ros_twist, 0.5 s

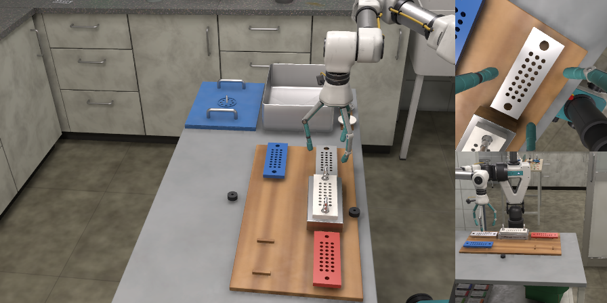R 409 -208 74, -1 0 -100, -99 15 1, 102, tips 0 -58 199, 50 28 199, -49 28 199. Camera 660 1005 889, 2 -83 -56, -100 0 -4

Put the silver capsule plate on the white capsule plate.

twist: {linear: {x: 0.000, y: 0.000, z: -0.004}, angular: {x: 0.00, y: 0.00, z: 0.00}}
gripper: {position: 0.101}
thumb: {thumb_x: 0.000, thumb_y: 0.004, thumb_z: 0.000}
index: {index_x: -0.002, index_y: -0.002, index_z: 0.000}
middle: {middle_x: 0.002, middle_y: -0.003, middle_z: 0.000}
